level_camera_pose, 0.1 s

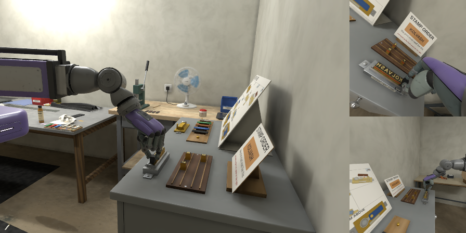R -54 257 572, 1 100 0, 96 -1 -29, 0, tips 15 39 121, 16 64 122, 7 32 70, -8 29 64, -17 31 56. Base. Camera 1260, 1 24 97, 100 -4 0
R486564393501600500596499471000t500500500i500500500m500500500r500500500l500500500 B500500500

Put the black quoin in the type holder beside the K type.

R486566393501600500595499470000t501509497i501492498r499500499l500500501
